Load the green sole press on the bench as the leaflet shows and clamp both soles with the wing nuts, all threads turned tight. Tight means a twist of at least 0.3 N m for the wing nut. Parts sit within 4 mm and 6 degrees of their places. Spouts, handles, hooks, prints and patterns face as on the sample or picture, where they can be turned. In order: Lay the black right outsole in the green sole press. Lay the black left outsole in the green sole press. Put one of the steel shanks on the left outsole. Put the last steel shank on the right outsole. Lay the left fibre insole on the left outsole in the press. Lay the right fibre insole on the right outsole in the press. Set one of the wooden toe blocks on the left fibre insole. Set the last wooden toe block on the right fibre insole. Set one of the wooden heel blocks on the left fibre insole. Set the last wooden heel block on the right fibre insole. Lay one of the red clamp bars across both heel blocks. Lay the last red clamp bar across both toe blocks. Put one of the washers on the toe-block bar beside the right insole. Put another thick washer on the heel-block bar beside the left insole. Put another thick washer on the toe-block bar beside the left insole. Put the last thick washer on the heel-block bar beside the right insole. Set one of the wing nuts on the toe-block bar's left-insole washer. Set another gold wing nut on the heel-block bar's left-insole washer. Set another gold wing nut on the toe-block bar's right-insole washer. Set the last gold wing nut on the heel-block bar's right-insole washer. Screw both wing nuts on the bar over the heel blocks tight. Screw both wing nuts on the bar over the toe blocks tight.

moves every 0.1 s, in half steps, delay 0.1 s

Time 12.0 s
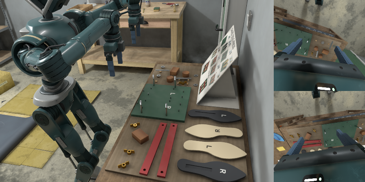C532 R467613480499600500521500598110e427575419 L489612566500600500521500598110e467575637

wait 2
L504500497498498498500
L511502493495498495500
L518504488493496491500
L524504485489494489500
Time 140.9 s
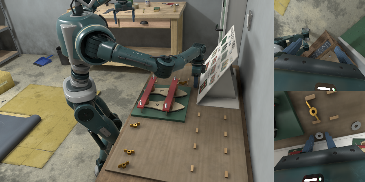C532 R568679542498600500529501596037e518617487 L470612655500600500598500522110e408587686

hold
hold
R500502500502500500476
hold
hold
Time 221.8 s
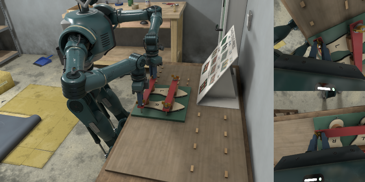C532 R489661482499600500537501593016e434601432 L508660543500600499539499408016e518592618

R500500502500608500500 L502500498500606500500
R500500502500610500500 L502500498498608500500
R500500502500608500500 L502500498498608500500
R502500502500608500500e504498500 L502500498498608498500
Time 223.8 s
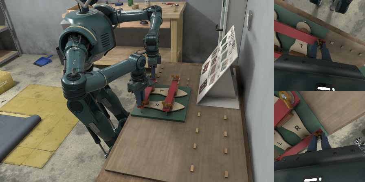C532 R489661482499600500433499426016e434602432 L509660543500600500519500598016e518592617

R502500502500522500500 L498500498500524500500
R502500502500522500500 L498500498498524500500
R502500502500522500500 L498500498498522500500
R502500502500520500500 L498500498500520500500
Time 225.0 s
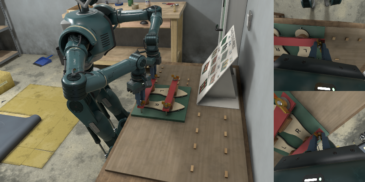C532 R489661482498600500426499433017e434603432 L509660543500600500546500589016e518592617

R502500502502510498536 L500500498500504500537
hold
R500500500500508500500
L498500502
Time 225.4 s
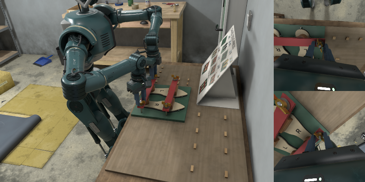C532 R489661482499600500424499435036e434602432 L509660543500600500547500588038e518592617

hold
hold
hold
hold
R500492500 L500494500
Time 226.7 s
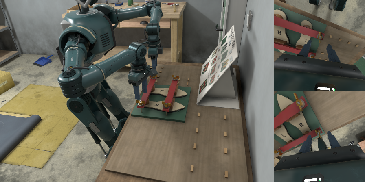C532 R492647477499600500462500407053e432599431 L512646543500600499502501600053e518584618

R518500466500392500500 L527500497500396500500e498488498
R520500468500392500500 L529500498500396500500e499490496
R522500470500392500500 L529502498500396500500
R522502472500392500500 L527500497500396500500
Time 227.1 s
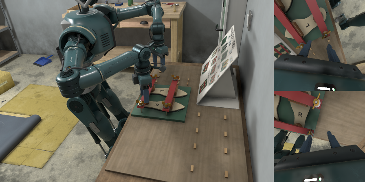C532 R496647469499600500541501409053e432599431 L518646542500600500430500572053e517582618

R521502474500392500500e510496501 L527500497500396500500
R523500479500392500500 L529500498500394500500
R525498481500392498500 L527500497500396500500
R524500483500392500500 L527500495500396500500
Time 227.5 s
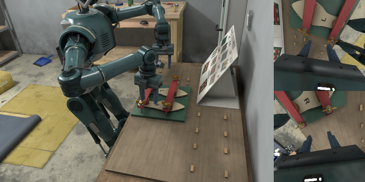C532 R501647464499600500594501467053e434599432 L524646541500600500400500500053e517581616

R524500487500394500500 L527500495500396500500
R526500489500392500500 L529500498500396500500
R527500491500392500500 L528500499500396500500
R527502493500392500500 L527500497500396500500e497488492
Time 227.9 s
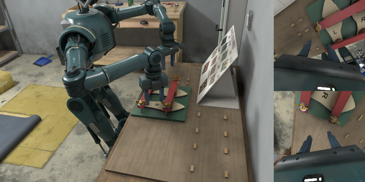C532 R506648461498600500588501547053e439600433 L530646541500600500430500429053e517580615

R529508498500394500500 L527500497500396500500
R528522499500398498500 L527500497500396500500
R528540501500402500500e521508507 L529500498500396500500
R522544501500422500500e519508506 L527500497500396500500
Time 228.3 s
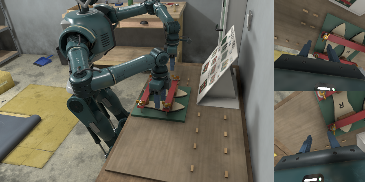C532 R513651461499600500530500595053e444602434 L536646540500600499501499400053e516578613

R514534502500446500500e510508503 L527500497500394500500
R506520501500470500500 L527500497500396500500
R504508500 L529498498500396500500
R502502500500498498500 L527504497500398502500
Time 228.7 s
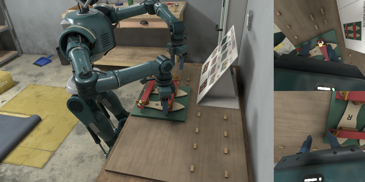C532 R515657461498600500494500600053e446603435 L543646540501600499572499430053e516578610

L527510497500400502500
L523522497502414500500
L516540498502436500500
L508544499500460500500
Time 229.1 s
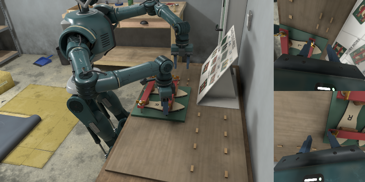C532 R515658461499600500494500600053e445603435 L548650539500600500600500493053e516580606

L504534500
L502520500500496500500
L500508500
hold
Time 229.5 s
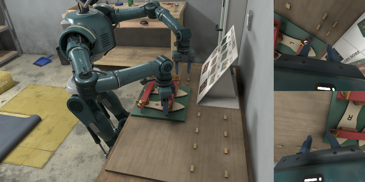C532 R515658461499600500494500600053e445603435 L549656539500600499600500505053e516583605

hold
hold
R486500518 L511502475
R477500535 L518502452
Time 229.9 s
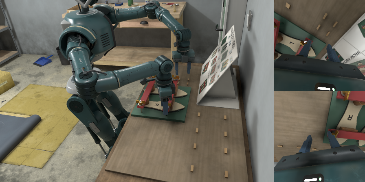C532 R514657463499600500495500600053e445603435 L550656537500600499600500505053e515584603

R497502542 L497502445
R523500539500500502500 L472500452
R547500528 L456500478
R559500509 L452500510
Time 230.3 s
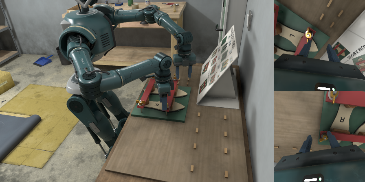C532 R517658470498600500494500600052e451604437 L546657528500600500600500505053e513585595

R554500485 L463500540
R537500462 L483500558
R506498452 L511500560
R477498455 L537500545
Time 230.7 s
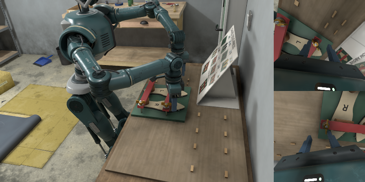C532 R525658464498600500494500600053e455605439 L542657538500600499600500505053e516581607

R453500470 L547502512
R441502491 L547502480
R446502515 L532500454500500498500
R461502535 L510500439
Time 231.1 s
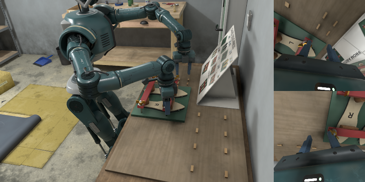C532 R515658462499600500495500600052e445603435 L550657536500600500600500505053e515585601

R492502545 L481500445
R521502545 L458500465
R546502534 L452500500
R559500513 L456500531
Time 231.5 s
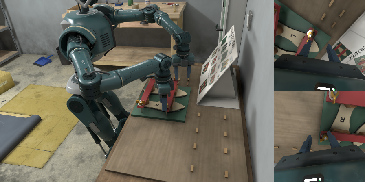C532 R517658470498600500495500600053e451605437 L544657529501600500600499505052e514584597

R554498485 L475500551e513472558
R537500462 L501500561e511480556
R506500454 L528500550e508496535
R481500455 L547502526
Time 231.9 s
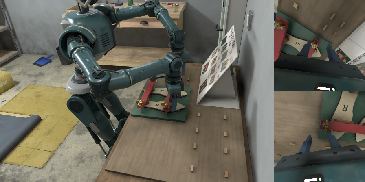C532 R525658465498600500494500600053e455605439 L543657540501600499600499505053e516580608

R456502466 L550502488
R441502487 L539500459
R444502513 L515500441
R459502535 L487500440
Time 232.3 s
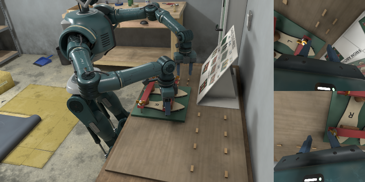C532 R515658462499600500495500600052e445604435 L551657533500600500600500505053e514585598

R490500547 L465500459
R518500547 L453500488
R544500534 L455500523
R559500513e552502521 L466500548
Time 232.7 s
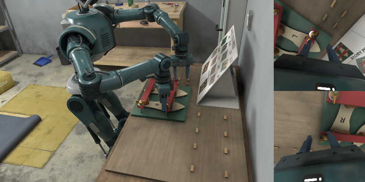C532 R517658470498600500495500600053e451605437 L542657530501600499600499505053e514583598

R556500487 L495500560
R541498465 L523502557
R510500455 L542502533
R482500453 L550500500
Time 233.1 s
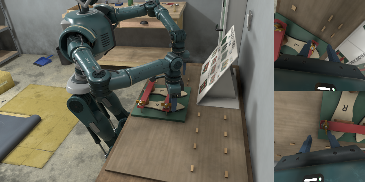C532 R525658465498600500494500600053e455605439 L545657540500600499600500505053e516581608

R456502464 L542500467
R443502487 L523500444
R444502513 L495500441
R456502533 L472500450
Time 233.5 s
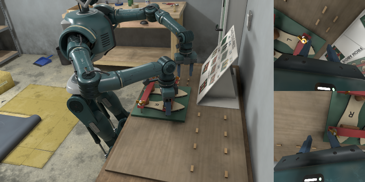C532 R515659462499600500495500600052e445603435 L550657531500600499600500505053e514586596

R486500545 L454500478
R516500546 L452500510
R542500535 L465500540
R554500517 L483500556
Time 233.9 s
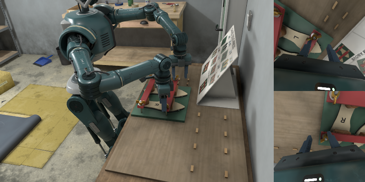C532 R517659470498600500495500600053e450605437 L541657532501600499600499505053e515582601

R546498502 L498502548
R525498495 L505502527
R491504507 L491502493
R471508523 L475506471
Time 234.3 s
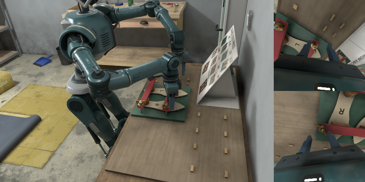C532 R522659471498600500494500600053e454605439 L541658537501600499600499505053e516581606

R475512519 L479512475
R493512507 L493514491
R500508502
hold
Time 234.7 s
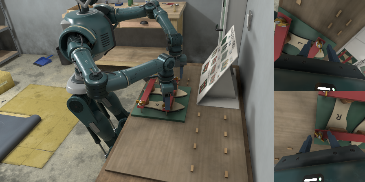C532 R519661473498600500494500600053e453606438 L538660534500600499600500505053e515582603

L500500500
hold
R500502500500500500460 L500500500500500500460
R500502500500500500460 L500500500500500500460
R500500500500500500460 L500500498500500500460
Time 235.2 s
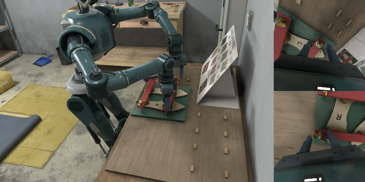C532 R519661473498600500494500600045e453606438 L538660534500600499600500505045e515582603

R500500500500500500460 L500500498500500500460
L500500500
hold
hold
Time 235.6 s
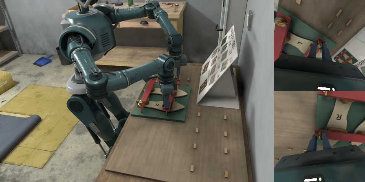C532 R519661473498600500494500600016e453606438 L538660534500600499600500505016e515582603

hold
R500500500500508500500 L500500500500508500500
R500500500500544500500 L500500500500548500500
R500500500500584500500 L500500500500592500500
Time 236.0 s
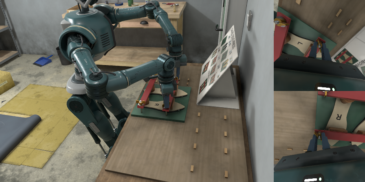C532 R519661473498600500501500600016e453606438 L538660534500600499600500498016e515583603

R500500500500604500500 L502500500500612500500
R500500500498608500500 L502500500500616498500
R500500500498608500500e500500500 L502500500500616498500
R500500500500606500500 L502500500500616498500
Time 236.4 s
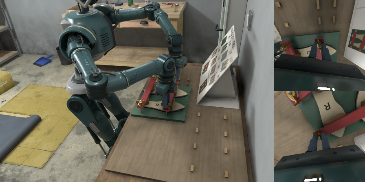C532 R519661473499600500570501571016e453607438 L537660534500600500566500425016e516585604

R500500500500608500500 L504500500498616500500
R500500500500608500500 L504500499498616500500
R500500500500608500500 L504500499498616498500
R500500500500606500500 L504500499498616498500
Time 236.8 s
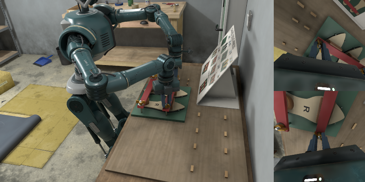C532 R519661473499600500600501498016e453608438 L537660534500600500485500401016e516588605

R500500500500608500500 L504500499498616498500
R500500500500608500500e502498500 L504500497498616500500
R500500500500608500500 L502500496498616500500e500502500
R500500500500608500500 L502500496498616500500
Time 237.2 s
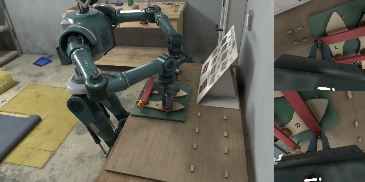C532 R518661473499600500567501426016e452609438 L538660534500600500414500449016e517589605

R500500500500608500500 L502500496498616500500
R500500500500606500500 L502500496498616500500
R500500500500606500500 L500500496498618500500
R500500500500608500500 L500500496498618500500
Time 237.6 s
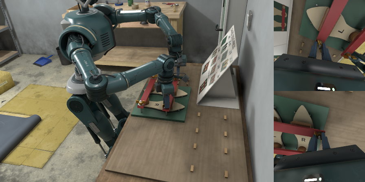C532 R519661473499600500493500400016e452610439 L538660534501600500405500532016e517591606

R500500500500610500500 L500500496498618500500
R500500500500608500500 L500500496498622500500
R500500500500596500500 L500500498500622500500
R500500500500584500500 L500500498500620500500
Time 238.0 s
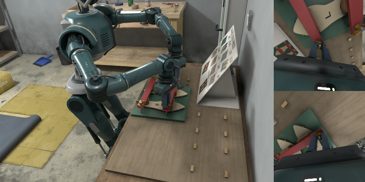C532 R519661473499600500425499434016e452611439 L538660534501600500463501593016e517592606

R500500500500572500500 L500500498500608500500
R500500498500562500500 L500500498500590500500
R500500498500542500500 L500500498500566500500
R500500500500526500500 L500500498500546500500
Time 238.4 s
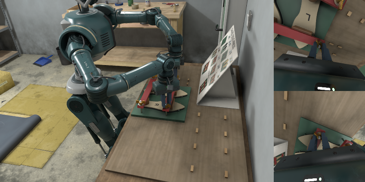C532 R519662473499600500403499475016e452612439 L538660534500600500526500597017e517593606

R500500500500520500500 L502500498498536500500
R500500500500496500500 L500500500500496500500
hold
L500500500500498500500
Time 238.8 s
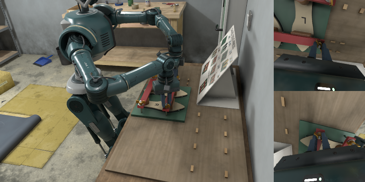C532 R519662473499600500402499478016e452612439 L538660534500600500530500595016e517593606

hold
hold
R500500500500522500504
R500500500500542500500
R500500500500554500500
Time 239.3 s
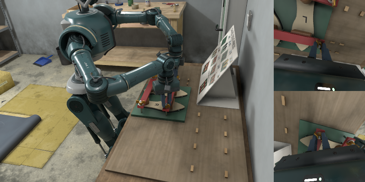C532 R519662473499600500401499486017e452612439 L538660534500600500530500596016e517593606

R500500500500556500500
R500500500500544500500
R500500500500530500500
R500500500500524500500
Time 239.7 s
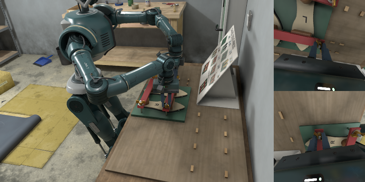C532 R519662473499600500401499517017e452613439 L538660534500600500530500596016e517593606

R500500500500524500500
R500500500500524500500
R500500500500524500500
R500500500500524500500
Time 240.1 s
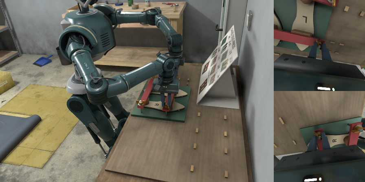C532 R519662473499600500404499529017e452613439 L538660534500600500529500596016e517593606

R500500500500524500500
R500500500500526500500
R500500500500526500500
R500500500500524500504
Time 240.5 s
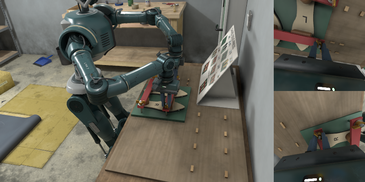C532 R519662473499600500409499541017e452614440 L538660534500600500529500596016e517593606

R500500500500524500500
hold
hold
hold
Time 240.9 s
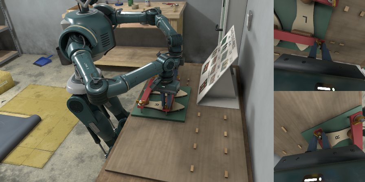C532 R519662473499600500412499548017e452614440 L538660534500600500529500596016e517593606

hold
R500500500500508500540 L500500500500504500540
R500500500500508500540 L500500500500504500540
R500500500500506500540 L500500500500502500540
R500500500500504500540 L500500500500502500540
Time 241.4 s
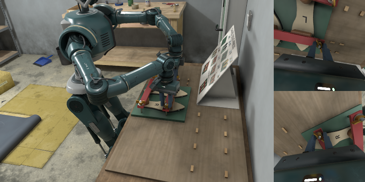C532 R519662473499600500414499551036e452614440 L538660534500600500530500595031e517593606

R500500500500502500540 L500500500500502500540
L500500500500500500536
hold
hold
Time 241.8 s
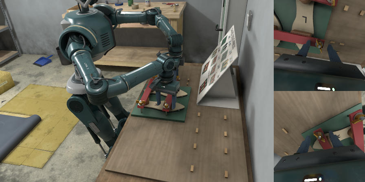C532 R518662473499600500415499552072e452614440 L538660534500600500531500595067e517593606

hold
hold
R498492498 L500492500
R493480495 L500480502
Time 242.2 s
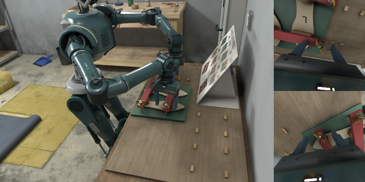C532 R518661473499600500415499552080e452614440 L538660534500600500531500595080e517593606

R483460488 L497460510
R472438480 L491436523
R466426478 L486426534
R465428475 L484428544
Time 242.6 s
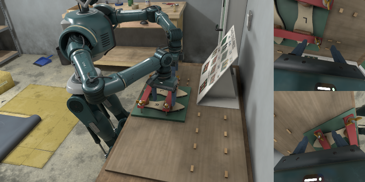C532 R514651470499600500415499552080e448609436 L537649538500600500531500595080e517586612

R470444478 L485444542
R480468485 L488468531
R491488493 L492488517
R496498498 L497496506
